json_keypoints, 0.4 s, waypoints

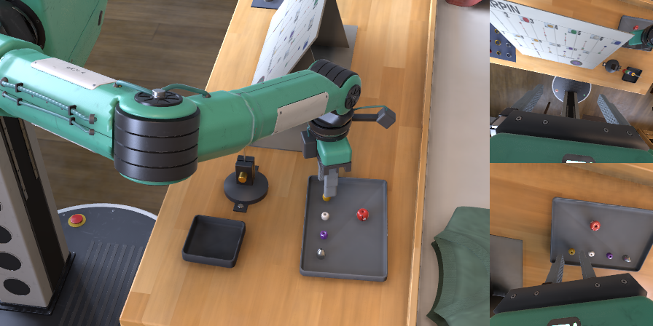R 600 -172 896, 1 0 -100, 33 -94 0, 30. L 420 81 1219, 0 0 -100, 0 -100 0, 110. Camera 652 -1160 1901, -14 70 -70, 99 16 -3
{"right": {"points": [599.1, -172.3, 1016.2, 591.8, -148.5, 896.1, 608.6, -196.1, 896.3]}, "left": {"points": [419.9, 80.7, 1338.9, 419.9, 15.7, 1218.9, 419.9, 145.7, 1219.0]}}

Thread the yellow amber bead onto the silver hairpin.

{"right": {"points": [599.6, -173.7, 987.8, 592.2, -149.9, 867.8, 609.1, -197.4, 867.9]}, "left": {"points": [419.8, 80.6, 1338.9, 420.0, 15.6, 1218.9, 419.9, 145.6, 1218.9]}}
